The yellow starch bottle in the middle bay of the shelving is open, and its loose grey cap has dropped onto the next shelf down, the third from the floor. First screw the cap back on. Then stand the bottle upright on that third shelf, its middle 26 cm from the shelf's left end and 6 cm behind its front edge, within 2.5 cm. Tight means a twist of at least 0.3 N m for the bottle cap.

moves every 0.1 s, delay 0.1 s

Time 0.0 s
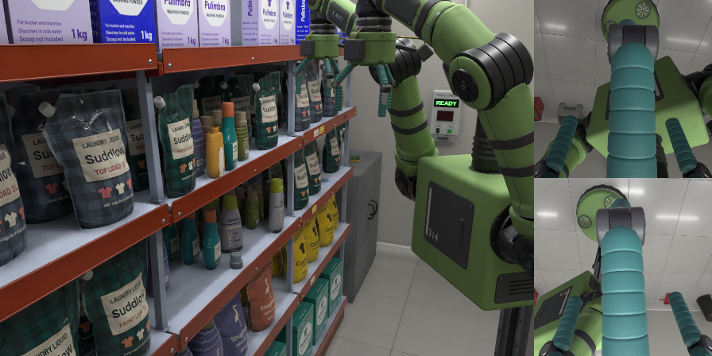C516 R530532556500600500479500598102e562510504 L544532476500600500479500598102e576510425

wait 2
Re508496503
Re513494505
R499503501501499500500e514494504
R497513505503494500500e508498499
R493525510505489499500e503501493
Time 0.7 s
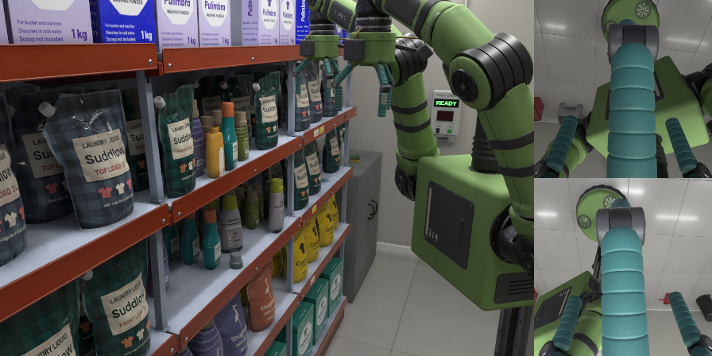C516 R530532556500600501479499598102e565508505 L544532476500600500479500598102e576510425

R488538515508483499500e506501492
R484547519511479499500e510499494
R481556523513474498500e512498497
R480562525515470497500e505499498
R479566527516466496500e497501498
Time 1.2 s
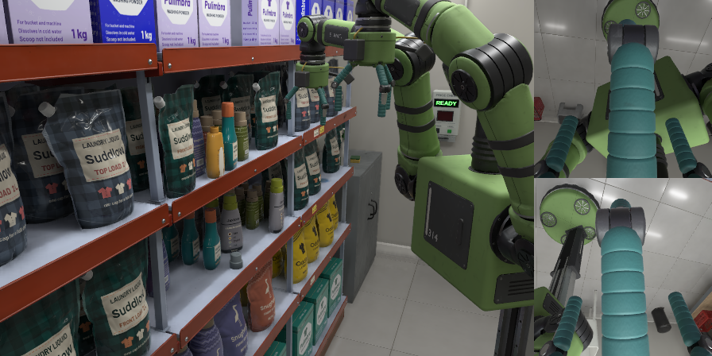C516 R524551563500599515451487586102e568508503 L544532476500600500479500598102e576510425

R479567527517465495500e488505495
R478568527517464494500
R477568526518464492500
R476568526519463491500
R477567527520462489500e467510511
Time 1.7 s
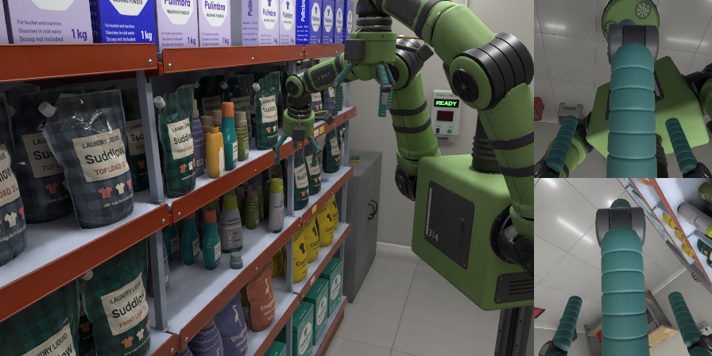C516 R514581575496592538413478544102e563510503 L544532476500600500479500598102e576510425

R477566527521460487500
R477565526522459485500
R477564525523459483500
R477562523524459482500
R477559521525459481500
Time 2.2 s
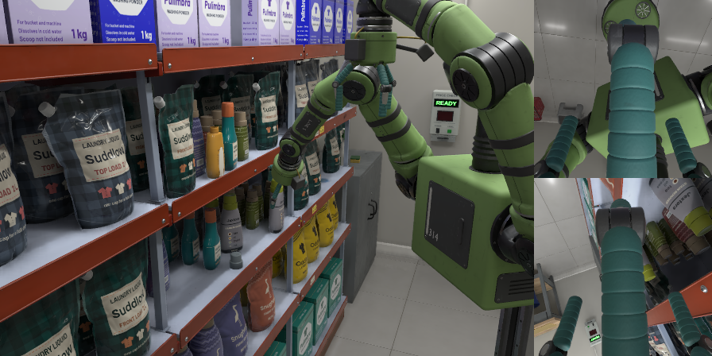C516 R505610587485579560402496481102e545518508 L544532476500600500479500598102e576510425

R478556519526459480500
R479552518527460480500
R480548517528460481500
R481544515528461481500
R482541514529461482500
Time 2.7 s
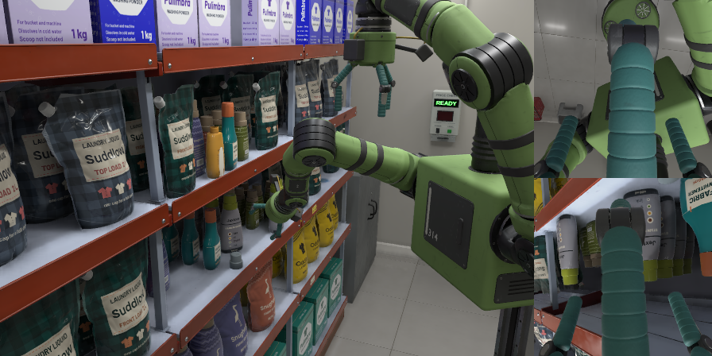C516 R495634596465559572435540435102e521551501 L544532476500600500479500598102e576510425

R482538512530461483500
R483535511531461484500
R483532509533461486500
R484530507533461488500
R485527505533462491500
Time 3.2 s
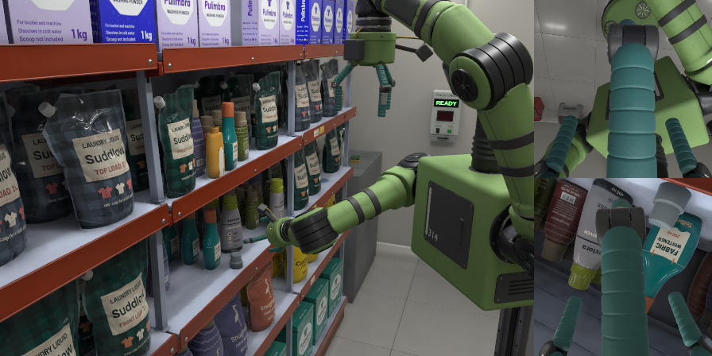C516 R488649601436540566490581442102e522600496 L544532476500600500479500598102e576510425

R487524504531464494500e539576533
R489520503528468496500
R491515502523473498500
R493511501518479499500e528535530
R496508500512485500500
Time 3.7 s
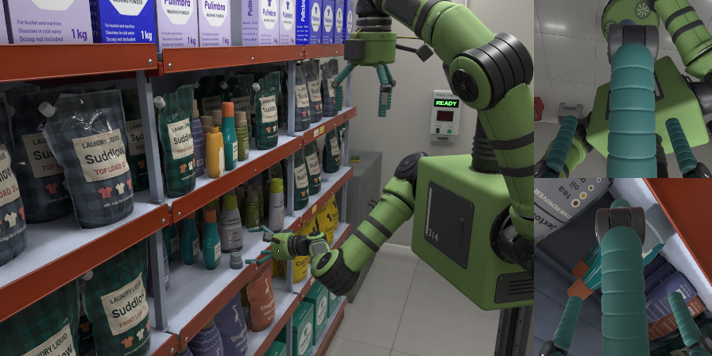C516 R483659603412524542518597483102e538632508 L544532476500600500479500598102e576510425

R498505500507491500500
hold
hold
hold
R493502502500500500468
R486505505
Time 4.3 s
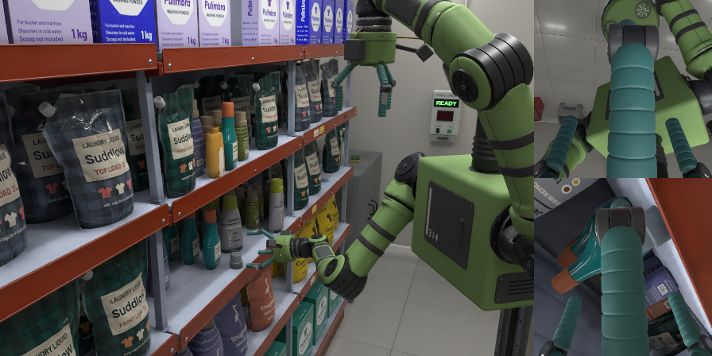C516 R482660603408520534519598493102e543638514 L544532476500600500479500598102e576510425

R478507507
R475508509500501499500
R475508508
R479507507
R484506504
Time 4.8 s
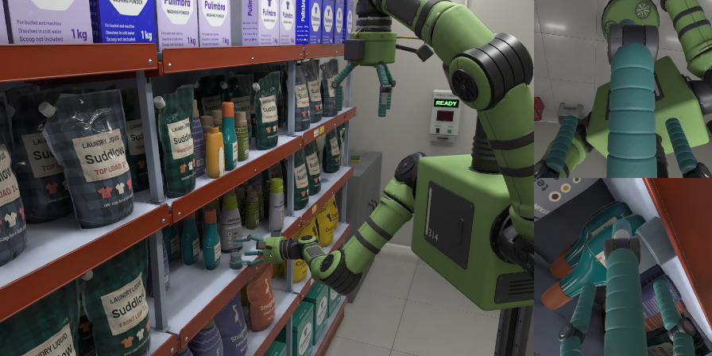C516 R474663606409521535520598493070e541637519 L544532476500600500479500598102e576510425

R490503503
R495502502
R498501501
hold
hold
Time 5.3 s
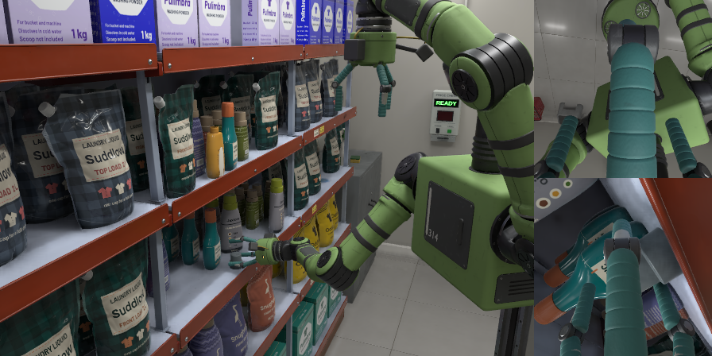C516 R469665607409521535520598493070e539636522 L544532476500600500479500598102e576510425

R500500500500500500469
hold
hold
hold
hold
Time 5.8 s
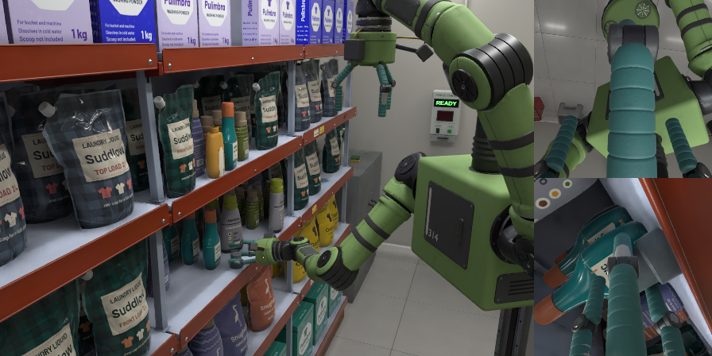C516 R469665607409521535520598493045e539636522 L544532476500600500479500598102e576510425

hold
hold
R500500500500500500504
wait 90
R502490499 L500500500500489500500
R504479498 L500500500500476500500
R508468494500497500500e495494491 L500500500500459500500
R513463489499493500500e497496493 L501500500500448500500
R520456483499487501500e500500498 L501500500500440500500
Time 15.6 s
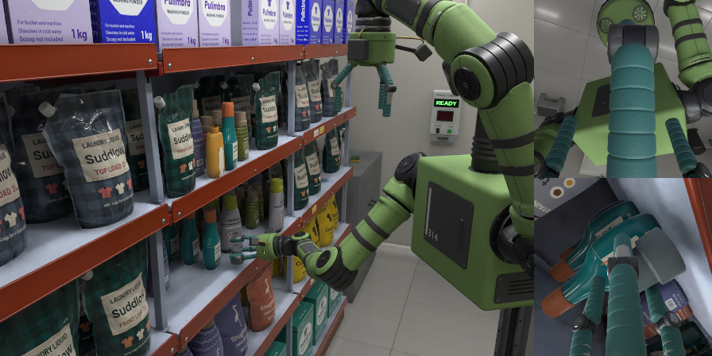C516 R470659606408521534520598493045e538635520 L544532476500600500456500590102e577509425

R525451478500483501500e504504503 L501500500500437500500
R528447475500480501500e504505510 L500499500500436500500
R527445474500480500500e502503515 L500499500500436500500e510497505
R523442474500481501500e497499519 L500500500500437500500e504499502
R518440476500484501500e498499521 L500500500500437500500e500500499
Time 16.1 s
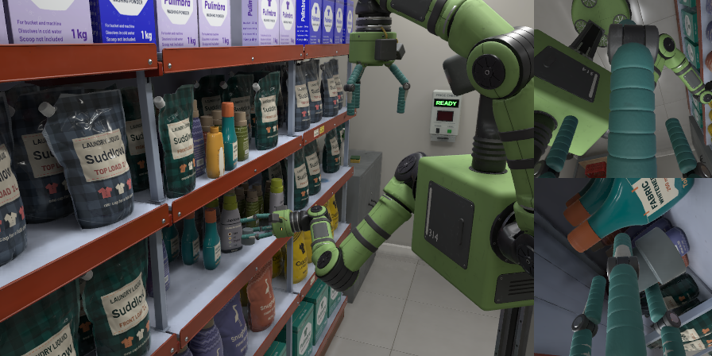C516 R480638597403521512521598497045e539636521 L544532476500600500401500517102e584507429

R511437478500490503500e504504520 L499500499500436500500e500500499
R506436481500495504500e510508519 L499500500500436500500e501500500
R501435482500499505500e512509521 L500500500500436500500e500500499
R498433483500500506500e504502522 L501500500500436501500e500500499
R496433484500500506500e497496525 L500500500500436500500e499500498
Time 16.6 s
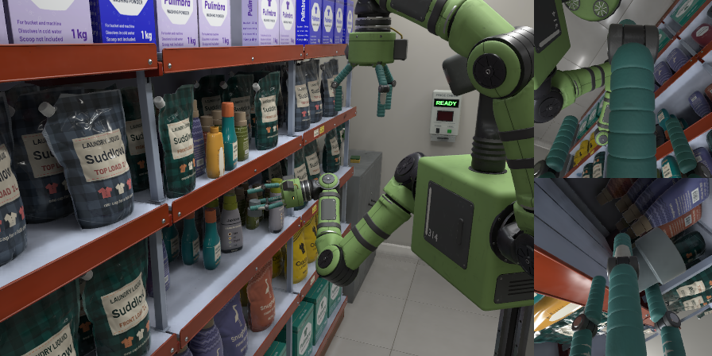C516 R485610588402518499518598500045e541637529 L544532476500600500430500428102e584507429

R495434484500500506500e492490527 L499500500500436500500e499500499
R494435484500501505500e492488531 L499500500500437500500e500500501
R493436484500502505500e487482527 L500501500500437500500e501500501
R491439484500508504500e481478517 L500500500500436500500e501500500
R490443484500515503500 L501500500500436500500e500500500
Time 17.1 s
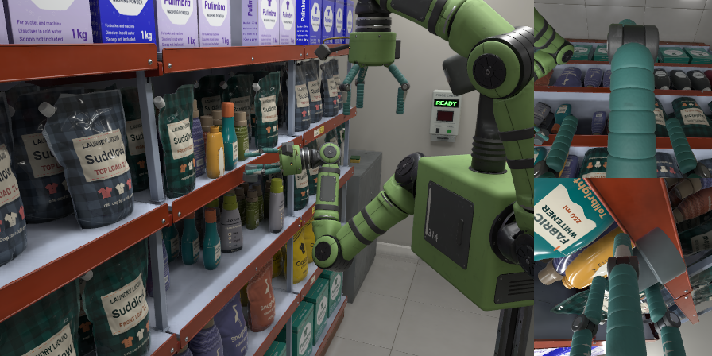C516 R483581580401511500511599500045e538633541 L544532476500600500520500402102e584507429

R489449484500521502500 L500500499500436500500e500500501
R489455485500522501500 L500500499500436500500e501500501
R490462487500520501500 L499500499500436500500e500500500
R491469490500517500500e481478490 L500500500500438500500
R494477493500514500500e485482489 L500500501500447500500
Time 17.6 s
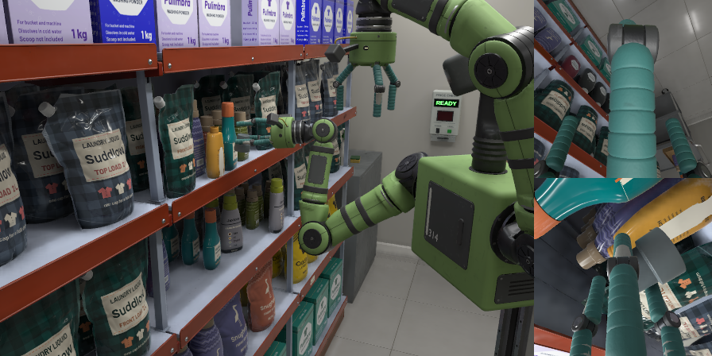C516 R478559574404508527508600497045e528622542 L544532476500600500593500462102e584507429

R496483495500510500500e489486490 L501500501500460500500
R498490497 L501500501500476500500
hold
R499499500500501500500
hold
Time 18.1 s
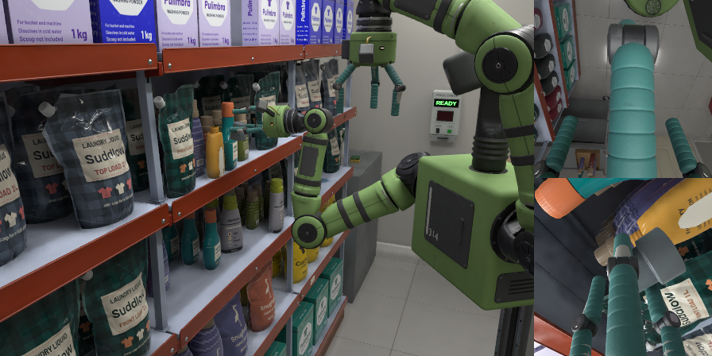C516 R476552572409508540507600496045e524616539 L544532476500600500598500518102e587506430

hold
R500500500
hold
hold
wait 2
L499500500
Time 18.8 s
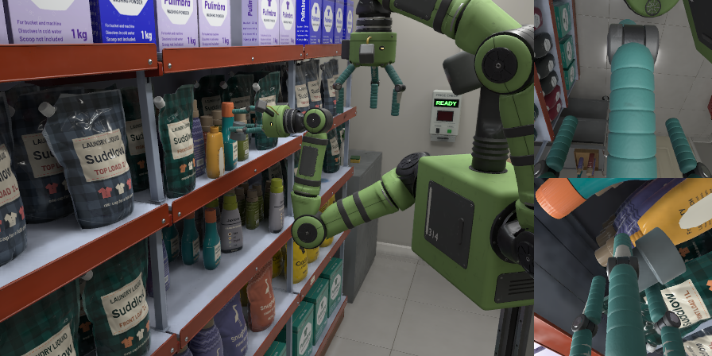C516 R476552572409508541507600496045e524616539 L544532476500600500598500518102e587506430

hold
hold
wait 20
R499496499502500504500
R497492498503500508500
R495487497505499512500
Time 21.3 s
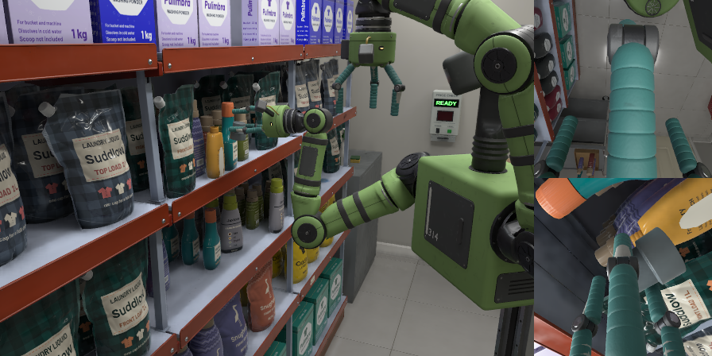C516 R476551572409507541506600497045e524617539 L544532476500600500598500518102e587506431

R493485497506499513500
R489484498506500513500
R484485501505500511500
R480488504504500508500 L500500500
R478492507
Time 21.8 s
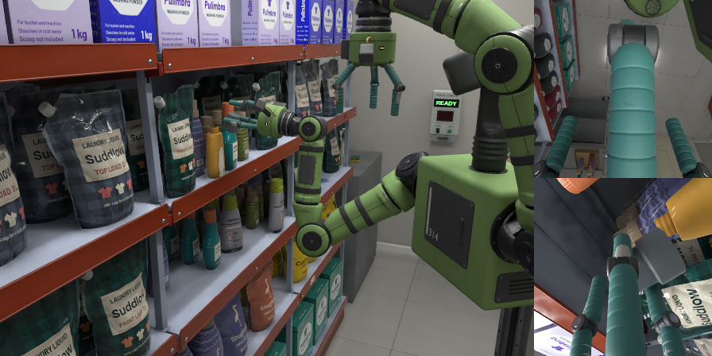C516 R472545571409488541489599505045e527621537 L544532476500600500598500518102e587506431

R478498509
R481501509
R484503507
R487502505499500499500
R490501504497500494500e492487505
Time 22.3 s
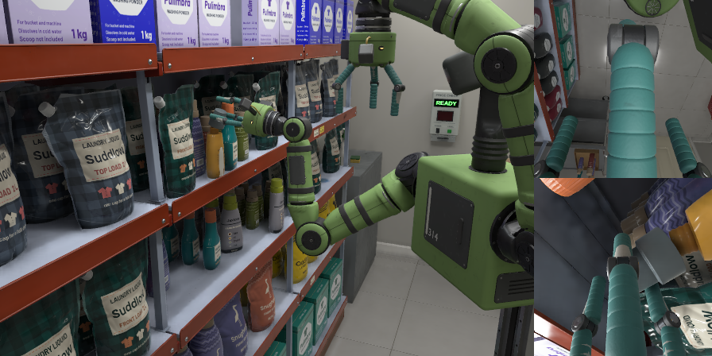C516 R463544574410484540485599507045e527621538 L544532476500600500598500518102e587506430

R492500503495500488500
R493501503493500483500
R494502503492500481500
R495503502492500481500
R496504502493500483500
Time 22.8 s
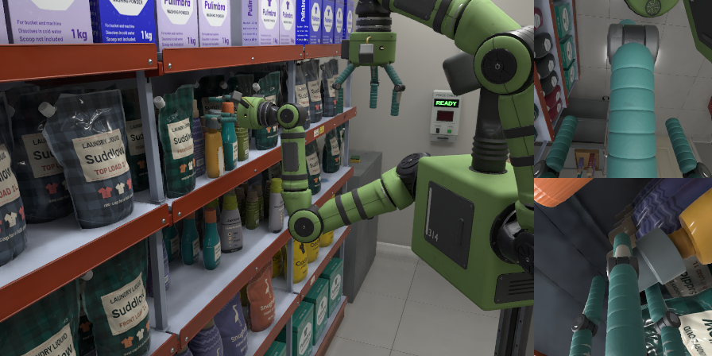C516 R459544576409503541502600499045e521611540 L544532476500600500598500518102e587506431

R498503501495500488500
R499502501
hold
hold
hold
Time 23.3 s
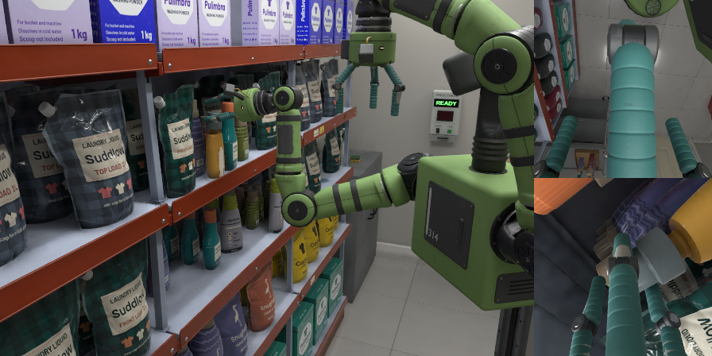C516 R458546577411521540519598492045e517602541 L544532476500600500598500518102e587506431

hold
hold
hold
hold
hold
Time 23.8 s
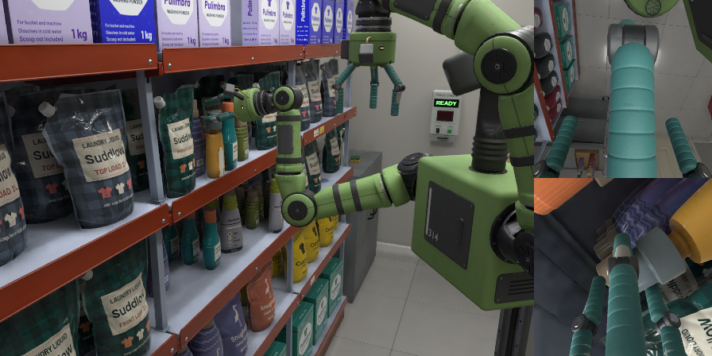C516 R458545577411520540519598492045e517602541 L544532476500600500598500518102e587506431

hold
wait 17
R501503500
R502506499500500500540
R501506499499500500540
R500503500499500500540
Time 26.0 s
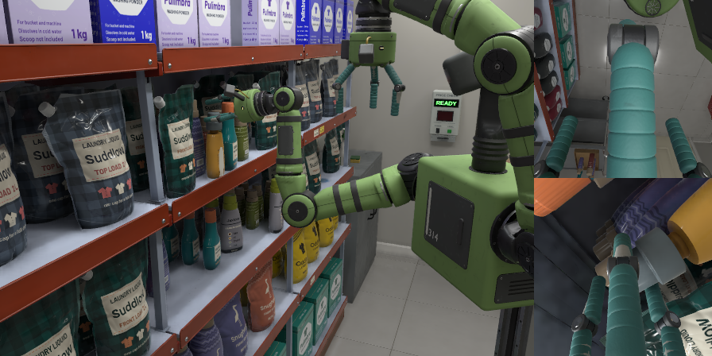C516 R458546577411520540519598492048e518603541 L544532476500600500598500518102e587506431

R500501500500500500534
hold
hold
hold
R499504500504499499500
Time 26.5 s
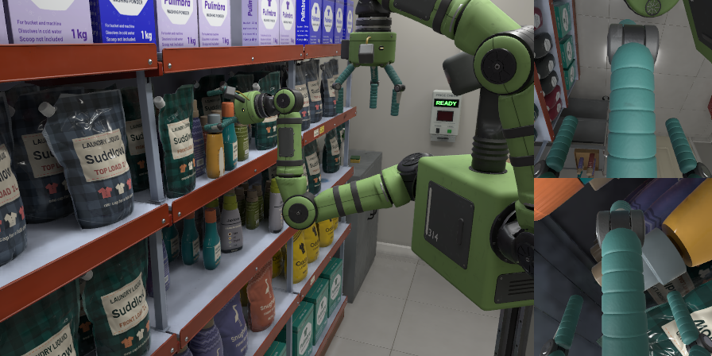C516 R458547576411520540519598492100e518604540 L544532476500600500598500518102e587506431

R499508499509499498500
R498513498515498498500
R498516497519498498500
R497518497521497497500
R497520497522497497500e521529517
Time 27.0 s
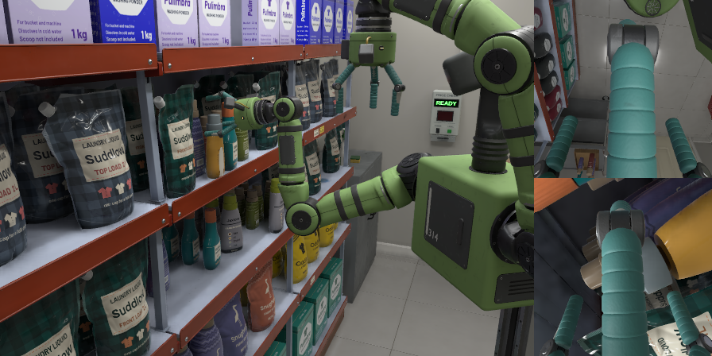C516 R458551576410516541521598507100e521610542 L544532476500600500598500518102e587506431

R498525497520497497500e524531516
R498531498517498498500e527533513
R499538498e528534505
R499541499
R500536499501500500500
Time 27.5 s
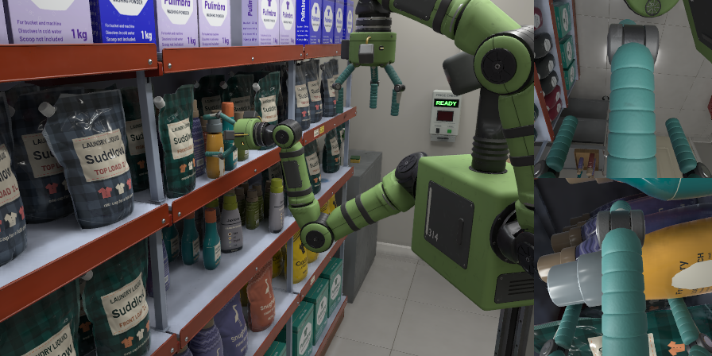C516 R457563575409509541524591534100e532624548 L544532476500600500598500518102e587506431

R500527500
R499518502499500499474
hold
hold
hold
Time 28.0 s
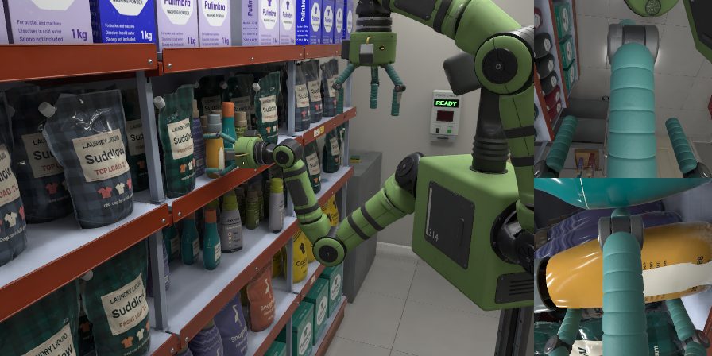C516 R457573574409509541525590535085e539632547 L544532476500600500598500518102e587506431

R500500499
hold
hold
R500500500500500500490
hold
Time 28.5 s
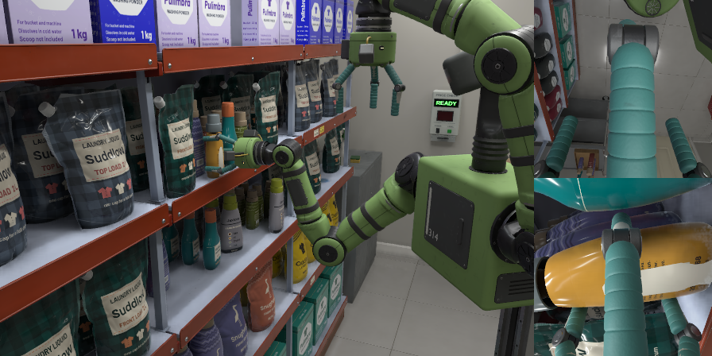C516 R457573575409509541525590535081e539632547 L544532476500600500598500518102e587506431

hold
hold
hold
R500492499
R503484498
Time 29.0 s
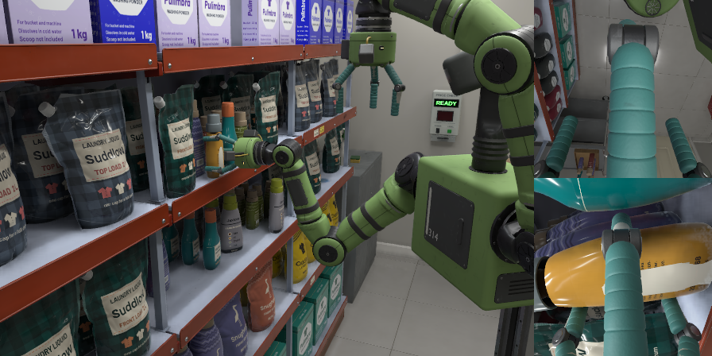C516 R457574575409509541525590535080e539632547 L544532476500600500598500518102e587506431

R512480495500498500500
R524483490500495500500
R536490483500492500500
R543497476500489500500 L501500500
R535508469500486500500 L495504499500498500500
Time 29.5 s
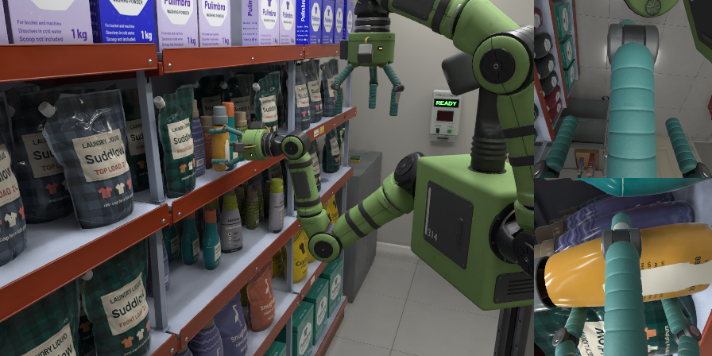C516 R463568571407509537523590536080e537629548 L544532476500600500598500518102e587506431

R521517462500482500500e520519496 L487509498500495500500
R505527454500480500500 L478515497500493500500
R495533448500478500500 L471519496500491500500
R492536445500477500500 L465523495500489500500
R494536445500477500500 L461527495500487500500
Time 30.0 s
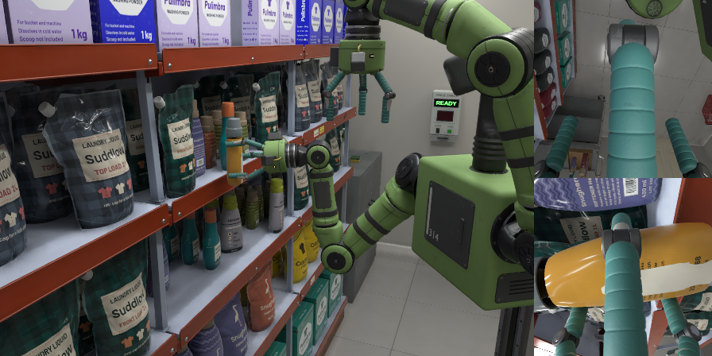C516 R472575554401509511513590541080e545638544 L538536476500600500597500525102e583507431

R497536445500477500500 L459530495500485500500
R499536446500477500500 L459532495500484501500
R500536446500477500500 L458533495500484501500
R502536446500478500500 L458535495500484501500
R503536445500480500500 L459536495500483501500e470520501
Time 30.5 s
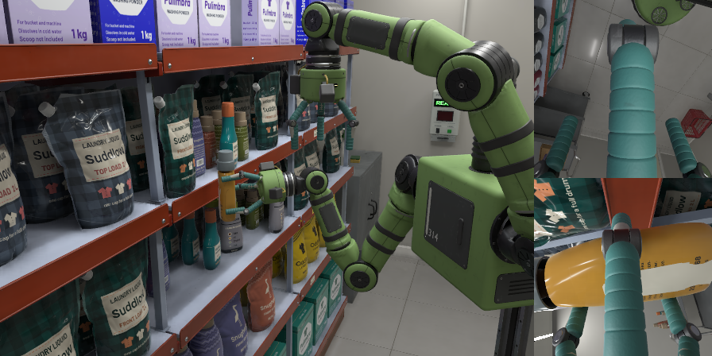C516 R470591530403509476498590543080e560647539 L520549474500600500589500546102e573512433

R505536446500484500500 L460537495500483501500e471521500
R506537446500489500500 L462538495501487501500e472522501
R508537446 L464540495500491500500e473523503
R510537446500497500500 L466541495e472527501
R512536446500498500500 L467542496e473529500
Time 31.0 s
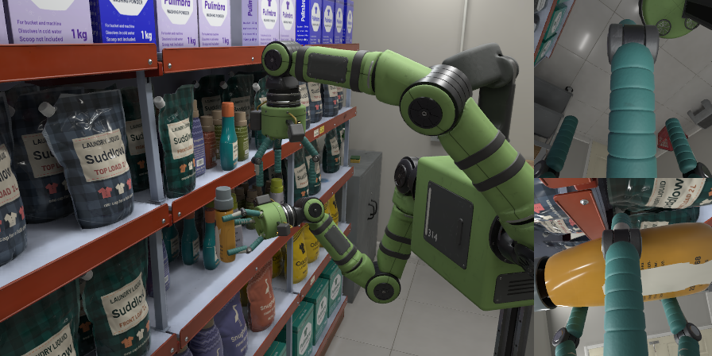C516 R471608506411509456488590541080e572652532 L502566472500600500577500564102e560522434

R513537447500498500500 L468544496e474531498
R514537448500498500500 L470545497500500501460e476531498
R515535451500498500500 L475544498
R515531454500498500500 L479541498
R514527461500498500500e520498488 L483535498e485524498
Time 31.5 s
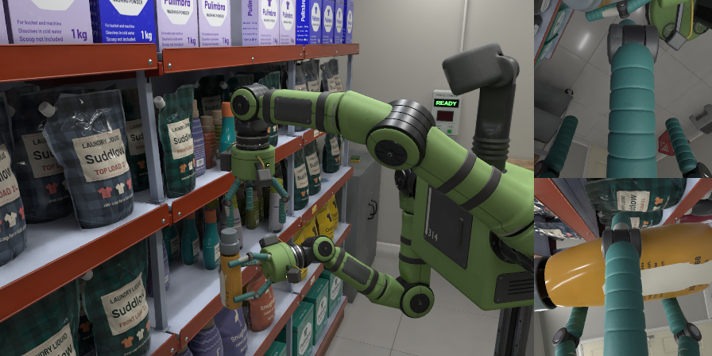C516 R476624482412508453487590541080e587653517 L488585470501600500576500565102e548536435

R512522467500498500500e513499497 L487530498
R510518474e509500501 L490524499
R507514480 L492518500
R505508489 L495511500
R503503495
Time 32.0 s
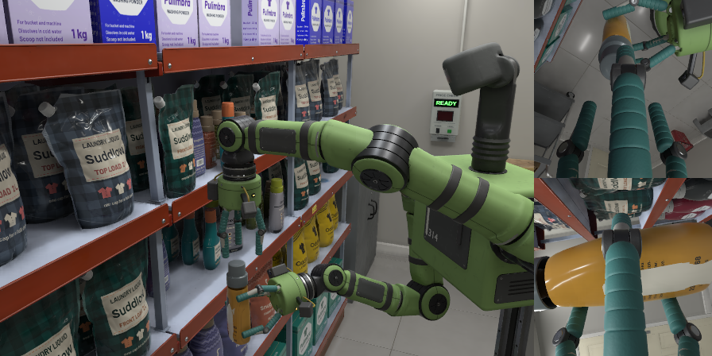C516 R481634468413509452486590541080e594652513 L482599470500600500576500565062e543545435

hold
hold
hold
L500507500
L499515499
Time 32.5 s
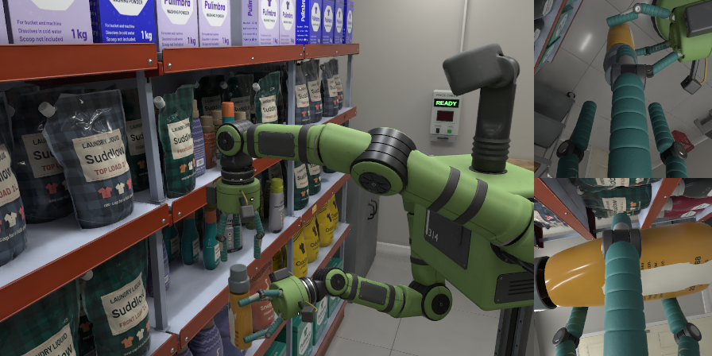C516 R481635466413509452486590540080e595652513 L482600470500600500576500565062e542545435

L499523499
L499525499
L499522499
L499518499
hold
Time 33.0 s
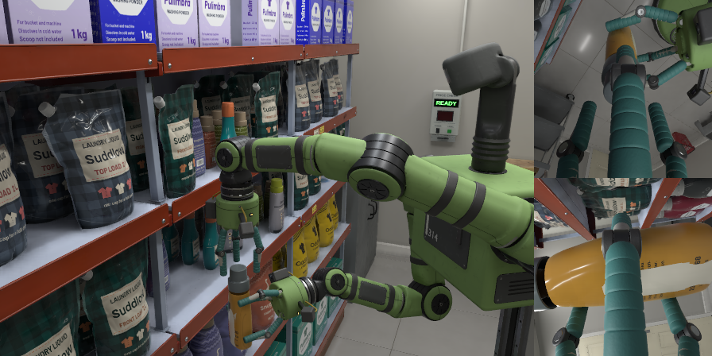C516 R481635466413509452486590540080e595652513 L481608470500600500576500565062e541548433

L500504500
hold
L501500500500500500460
L500500500500500500460
L500500500501500500460
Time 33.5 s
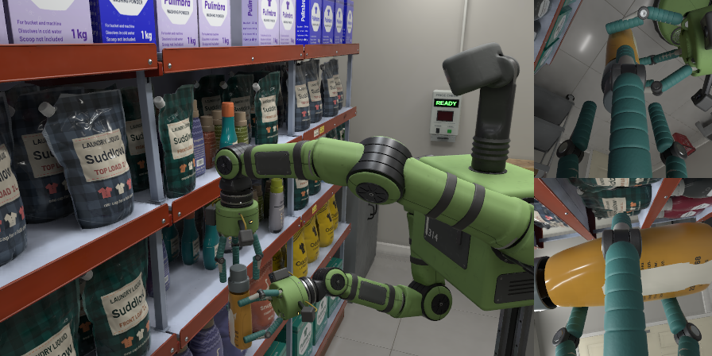C516 R481635466413509452486590540080e595652513 L481611469500600500576500565062e541549433

hold
hold
L501500500500500500460
L501500500500500500490
L501500500500500500490
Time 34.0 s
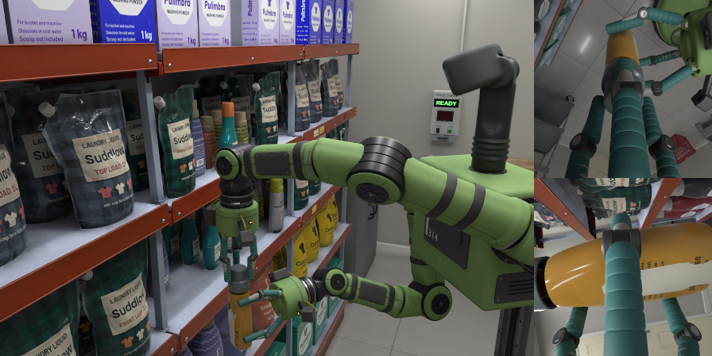C516 R481635466413509452486590540080e595652513 L481611469500600501576500565039e541548432

L500500500500504500490
L500500500500523500500
L500500500499545500500e496509494
L500500500500560500500
L500500499500566500500
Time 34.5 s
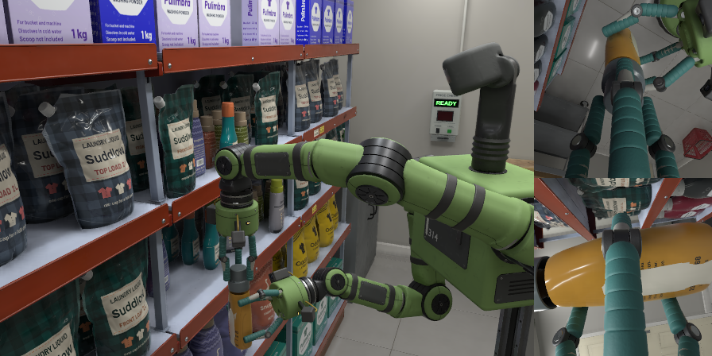C516 R481635467413508452486590540080e595652513 L481611469500600500589500546039e540549431

R500500500501499499500 L500500499500567500500
L500500499500567501500
R500500501 L500501500500567501500
L500501500499567501500
L500500500499568501500
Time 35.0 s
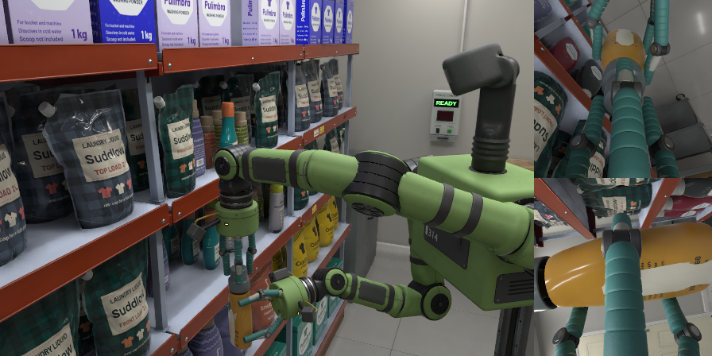C516 R481635466413508451486590541080e595652513 L481611469501600501586500449039e538553429

L500500500500568501500
L500500499500568501500
L500501499500567501500
L500501499500567501500
L500501500500567501500
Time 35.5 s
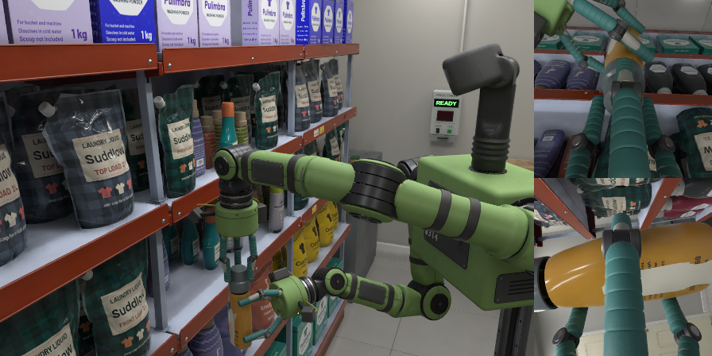C516 R481635467413509451486590541080e595652514 L481611469501600500501500400039e537556428

L499500500500568501500
L499500500500568501500e500500499
L499500500500567501500
L500500500501567501500
L500500500501567501500
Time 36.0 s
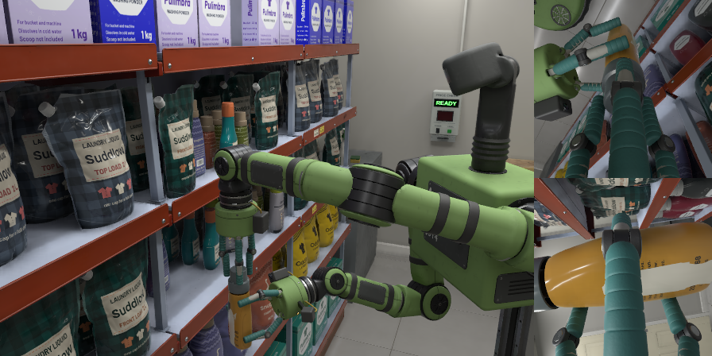C516 R481635467413509451486590542080e594652513 L481612469501600499415501447039e537557428

L500501500501568501500
L500501500501568501500
L500501500500567500500
L500500500500567500500
L500500500500567500500
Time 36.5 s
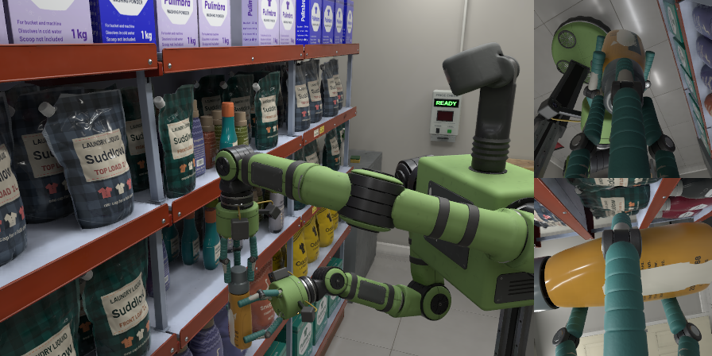C516 R481635467413510451486590542080e595652513 L481612469500600499411500546039e536559427

L500500500501568500500
L500501500501568500500
L500501500500567500500
L500500500500563500500
L501500500500545500500
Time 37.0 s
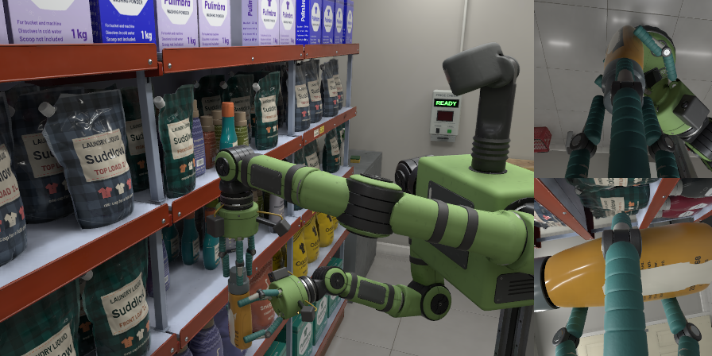C516 R481635467413510451487590541080e595652513 L481612469500600500493500600039e536561426

hold
hold
hold
hold
L500500500500500500515
